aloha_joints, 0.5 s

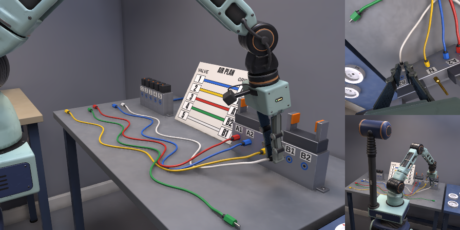R joints 21 41 -2 89 7 35 -14, 609 -228 95, 25 -6 -97, 24 97 1, 15. Torso joints 393. Base. Camera 17 -694 422, 52 80 -31, 84 -54 0
[0.365, 0.720, -0.042, 1.555, 0.120, 0.618, -0.236, 0.11, 0.393, 0.000, 0.000, 0.000]

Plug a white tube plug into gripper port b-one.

[0.438, 0.810, 0.062, 1.456, 0.098, 0.645, -0.455, 0.00, 0.393, 0.000, 0.000, 0.000]
